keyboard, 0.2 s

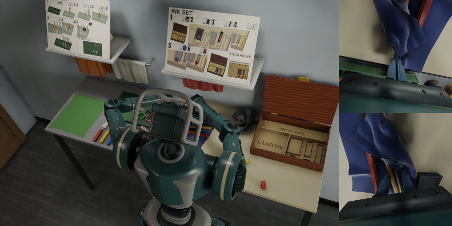R -53 1496 1196, 1 100 3, 20 -3 98, 31. L -204 1495 1231, 0 100 -1, -40 -1 -92, 2. Base. Camera 1512, -11 75 65, 99 15 0

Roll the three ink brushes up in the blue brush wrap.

R> x6 L> z2
